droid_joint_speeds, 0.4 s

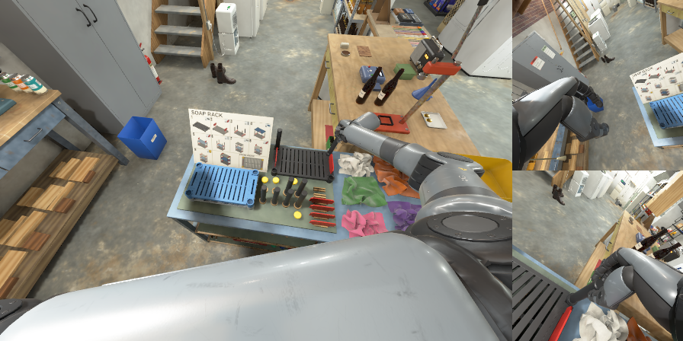R joints 34 56 -57 55 52 -26 40, 643 -526 183, 1 0 -100, 95 -31 1, 18, tips 17 28 123, 25 62 125, 6 62 125, -14 43 57. L joints 24 74 25 122 79 -108 32, 466 388 700, 0 0 -100, -100 0 0, 20, tips 17 -21 123, 26 -71 125, 6 -44 75, -13 -40 67. Torso joints 917. Base. Head -10 59. Camera 117 -11 856, 51 -9 -86, -17 -99 0

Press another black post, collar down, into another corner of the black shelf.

[-0.02, 0.07, 0.03, 0.11, -0.03, -0.04, 0.05, 0.72, 0.000, -0.013, 0.001, 0.000, 0.016, 0.001, 0.000, 0.013, 0.001, 0.000, 0.000, 0.000, -0.01, 0.00, 0.01, 0.01, 0.00, -0.01, 0.00, 0.79, 0.000, 0.000, 0.000, 0.000, 0.000, 0.000, 0.000, 0.000, 0.000, 0.000, 0.000, 0.000, 0.000, 0.000, 0.000, 0.000, 0.00, 0.00]
